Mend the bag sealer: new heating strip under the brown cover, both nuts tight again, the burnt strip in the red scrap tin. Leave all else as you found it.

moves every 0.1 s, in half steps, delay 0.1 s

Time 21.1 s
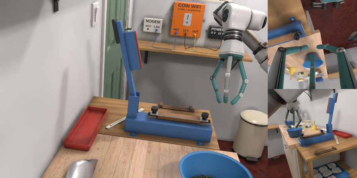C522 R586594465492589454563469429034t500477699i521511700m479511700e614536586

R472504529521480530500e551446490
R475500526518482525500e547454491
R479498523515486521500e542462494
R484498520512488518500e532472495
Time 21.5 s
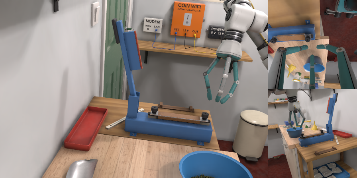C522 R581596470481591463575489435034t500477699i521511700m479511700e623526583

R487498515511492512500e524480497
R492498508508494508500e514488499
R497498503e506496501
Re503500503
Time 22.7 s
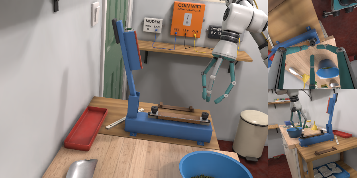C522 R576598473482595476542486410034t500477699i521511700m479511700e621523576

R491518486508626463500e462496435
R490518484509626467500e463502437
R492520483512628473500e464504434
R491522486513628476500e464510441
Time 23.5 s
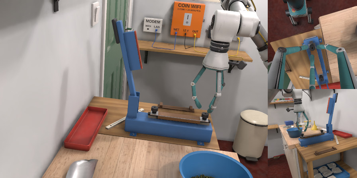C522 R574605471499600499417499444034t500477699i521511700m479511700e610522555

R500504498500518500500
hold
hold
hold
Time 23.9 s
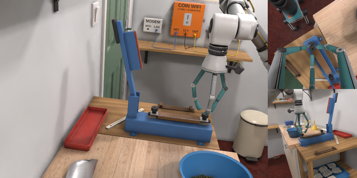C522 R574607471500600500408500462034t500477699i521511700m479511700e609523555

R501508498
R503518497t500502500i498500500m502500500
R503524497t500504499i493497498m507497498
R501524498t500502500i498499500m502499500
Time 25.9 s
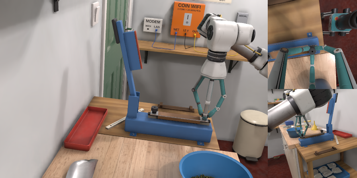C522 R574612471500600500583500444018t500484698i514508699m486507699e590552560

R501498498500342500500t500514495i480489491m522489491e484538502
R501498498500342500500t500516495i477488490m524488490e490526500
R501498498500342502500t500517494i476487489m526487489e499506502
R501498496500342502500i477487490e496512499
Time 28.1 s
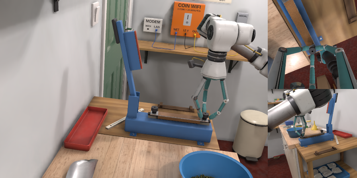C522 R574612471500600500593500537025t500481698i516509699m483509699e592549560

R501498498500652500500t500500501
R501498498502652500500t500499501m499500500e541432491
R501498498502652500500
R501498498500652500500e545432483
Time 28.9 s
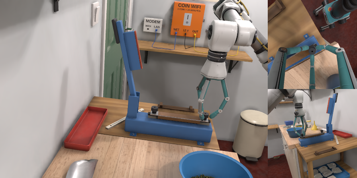C522 R574612471500600500516500401028t500479699i518510699m482510699e607525555

R500498498500652500500e516482490
R500498498500652500500e502498500
R501498498500652500500e500500500
R501498498500650500500e499502502
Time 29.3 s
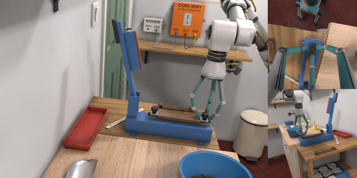C522 R574612471500600500445500416028t500479699i518510699m482510699e609522553

R503498497500650500500e498502500
R501500498500652500500e497504503
R501500498500652500500e497504503
R501498498500652500500e495506503
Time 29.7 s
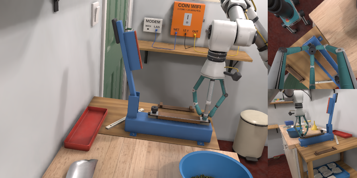C522 R574612471500600500401500485028t500479699i518510699m482510699e610522553

R501498498500652500500t500502500i498499500m502499500e500500500
R501498498500652500500t500504500i497498500m504498500e500500500
R501498498502644500500i497498500
R501498498502608500500t500504500i497498500m500501500
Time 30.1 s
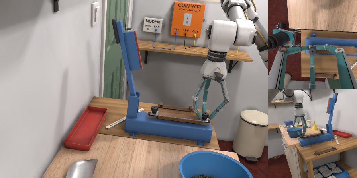C522 R574612471500600500430500572023t500482699i516509699m484509699e610521553

R501498498500556500500t500499500i496498500m499500500
R501498498500480500500t500502499i497500499m503498499
R502498500500414500500t500505498i493497497m509494497
R502498500500370500500t500504499i495498498m507496498
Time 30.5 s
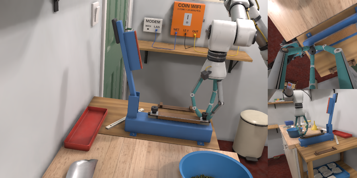C522 R574612471500600500455500589022t500483699i515508699m484509699e611520552

R501498498500350500500t500505499i494495498m507497498e444572533
R501498498500344500500t500506499i493493498m509499498
R501498498500342500500t500506498i492492497m510499497e452570523
R501498498500340500500
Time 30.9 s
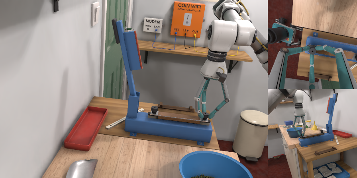C522 R574612471500600500406500533019t500484699i514509699m485506699e603530557

R501498496500340500500
R501498496500340500500i492492496e463562511
R501498496500340500500e471552507
R501498496500340500500m510499498
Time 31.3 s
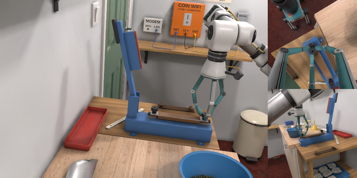C522 R574612471500600500415500448019t500484698i514508699m486507699e596542560

R501498496500340500500t500507498i491492496m511499497
R501498498500340500500t500508498i490491496m513498497e467568499
R503498497500340500500t500510497i488490495m514498496
R503498497500340500500e476554495
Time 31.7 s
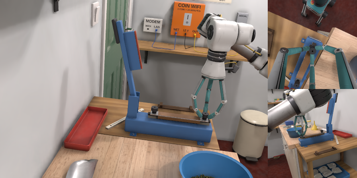C522 R574612471500600500498500400019t500484699i515508699m487507699e590553560

R503498497500340500500t500508497i489491495m512498496e489526496
R503498497500340500500t500509497i487490495m513497496e496510501
R503498497500340500500e500500502
R503498497500340500500e496510501
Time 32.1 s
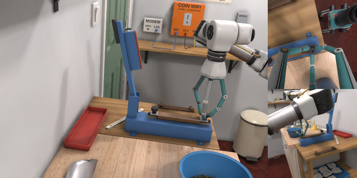C522 R574612471500600500569500427019t500484698i515507699m487507699e588557559

R503498497500340500500e500500502
R504498499500340502500t500507498i489491496m511499497e498506500
R502498500500340502500t500508498i489491495m512498496e503496503
R502498500500340500500t500507498m511499496e496512501
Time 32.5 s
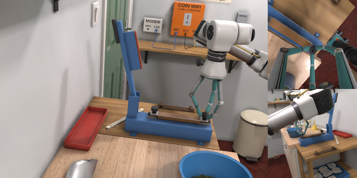C522 R574612470500600500600500507019t500484698i515507699m487507699e588557559

R502498500500340500500t500509498i487490495m512498496e499506502
R500498500500340500500t500509497m513498496e494518501
R500498500500348500500t500507498i489491496m510499497
R500498498500390500500t500506498i490492496m509500497e489528498
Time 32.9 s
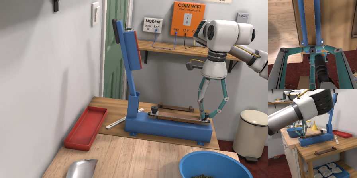C522 R574612471500600500548500588019t500484699i515507699m487508699e587559559

R500498498500438500500t500507498i488491495m510499497
Rt500509498i487490495m512498497
Rt500509497i486490494m513497496
hold
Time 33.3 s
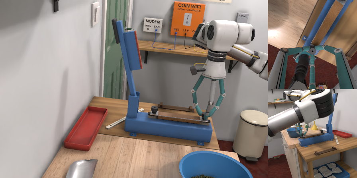C522 R574612471501600500513500599019t500484699i515507699m487508699e586560559

Ri487490495
Rt500504499i493495498m506499498
R500498498500504502500t500500501i500499500m500500501
R500498498500532502500t500499500i501500500m499501500
R501498498500578500500t500499500i502501500m499501500
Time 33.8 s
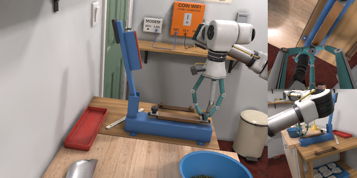C522 R574612471500600500513500599021t500483699i515508699m485508700e586560559

R501500498500620500500t500498499m499501499e519458510
R501498498500644500500
R501498498500654500500t500499500e528440508
R501498498500656500500
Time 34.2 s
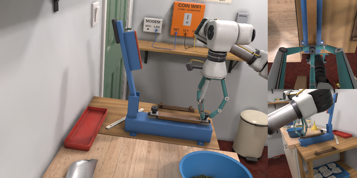C522 R574612471500600500569500572025t500481698i517509699m484509699e589555560

R501498498500658500500m499501500e533436503
R501498498500658500500t500499500i501501500
R501498498500658500500m498501501e540430495
R501498498500658500500t500499501i501501500
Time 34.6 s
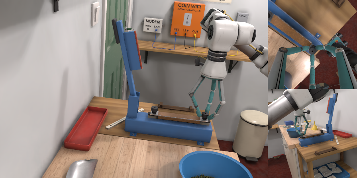C522 R574612471500600500600500493026t500480699i517509699m483510699e594544560

R501498498502658500500e544430488
R501498498500658500500t500499500
R501498498500658500500e548432479
R501498498500658500500
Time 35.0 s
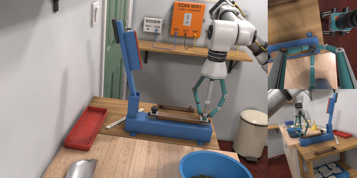C522 R574612471500600500558500419029t500479699i518510699m482510700e601533558

R501498498500658500500
R501498498500658500500e532460480
R500498498500658500500e518478490
R500498498500658500500e504496499
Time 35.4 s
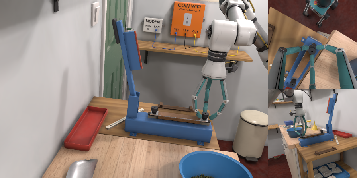C522 R574612471500600500464500407029t500479699i518510699m482510700e609522553

R500498498500658500500e500500500
R501498498500658500500e498502500
R501498498500658500500e498502500
R503498497500658500500e499502502
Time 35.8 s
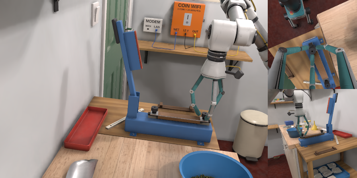C522 R574612471500600500405500468029t500479699i518510699m482510700e610522553

R502498500500658500500e497504503
R502498500500658500500e498502500
R501498498500658500500t500504501i496498500m505497500e498502500
R501500498500658500500e505494495
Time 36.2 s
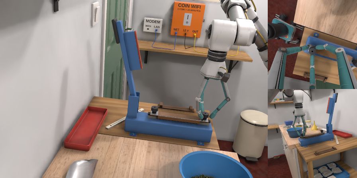C522 R574612471500600500415500552027t500480699i517509699m483510700e610522553

R501498498500634500500t500505500i496498500m505497500
R501498498500590500500t500502499i499500500m503498499
R501498496500520500500t500506498i493497498m507496497
R501498498500446500500t500508497i489495496m510494496
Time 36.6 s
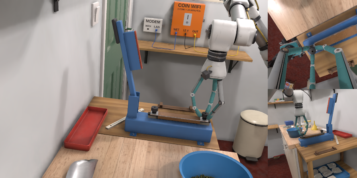C522 R574612471500600500456500590021t500483700i515508700m486509700e612520552

R501498498500388500500m509493496e453554529
R501498498500358500500m510494496
R501498498500346500500i492495497
R501498498500342500500e449572526
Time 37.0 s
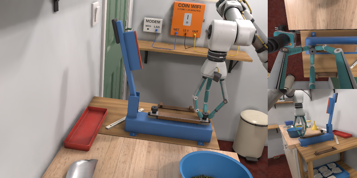C522 R574612471500600500415500552019t500484699i514508699m486508700e606526555

R501498498500340500500i492494497
R501498498500340500500
R501498498500340500500e460566511
R500498498500340500500e469554509
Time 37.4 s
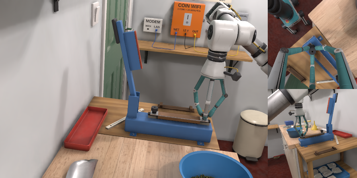C522 R574612471500600500406500467019t500484699i514508699m486508699e598537559

R501498498500340500500
R501498498500340500500
R501498498500340500500e468564503
R501498498500340500500
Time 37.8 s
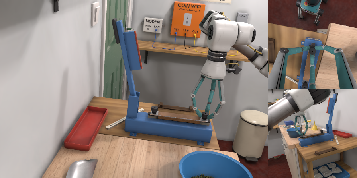C522 R574612471500600500466500406019t500484699i514507699m486508699e593547560

R501498498500342500500
R501498496500342500500e479548499
R501498496500340500500e495514503
R501498496500340500500e498506499
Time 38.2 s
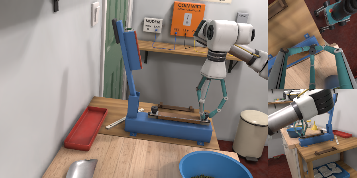C522 R574612471500600500551500414019t500484699i514507699m486508699e588557559

R501498498500340500500i490495496m511495496e502496501
R501498498500340500500e499506504
R501498498500340500500e501500506
R501498498500340500500e501500506
